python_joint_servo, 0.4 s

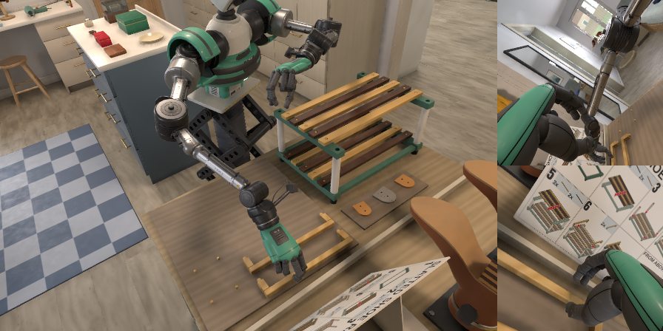R joints 77 64 -87 60 67 -33 35, 619 -559 62, 10 -3 -99, 91 -40 10, 35, tips 15 22 125, 24 72 126, 7 72 126, -10 40 66, -21 40 59. L joints 89 6 -72 84 111 -41 -50, 426 -266 350, 14 -59 -79, 33 78 -53, 34, tips 15 -22 125, 24 -71 126, 7 -71 125, -10 -40 66, -22 -39 60. Torso joints 247. Base. Camera 878 -976 839, -49 58 -65, 81 57 -11
right.servo_j([1.341, 1.125, -1.519, 1.054, 1.162, -0.583, 0.608])
right.gripper.move(0.035)
right.move_thumb(0.015, 0.022, 0.125)
right.move_index(0.024, 0.072, 0.126)
right.move_middle(0.007, 0.072, 0.126)
right.move_ring(-0.010, 0.040, 0.066)
right.move_little(-0.021, 0.040, 0.059)
left.servo_j([1.561, 0.111, -1.248, 1.466, 1.938, -0.707, -0.872])
left.gripper.move(0.034)
left.move_thumb(0.015, -0.022, 0.125)
left.move_index(0.024, -0.071, 0.126)
left.move_middle(0.007, -0.071, 0.125)
left.move_ring(-0.010, -0.040, 0.066)
left.move_little(-0.022, -0.039, 0.060)
torso.move(0.247)
base.move(0.000, 0.000, 0.000)

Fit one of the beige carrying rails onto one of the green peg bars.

right.servo_j([1.319, 1.105, -1.525, 1.038, 1.137, -0.568, 0.632])
right.move_thumb(0.015, 0.021, 0.125)
right.move_little(-0.021, 0.039, 0.059)
left.servo_j([1.561, 0.111, -1.248, 1.465, 1.939, -0.707, -0.873])
left.move_little(-0.021, -0.039, 0.060)
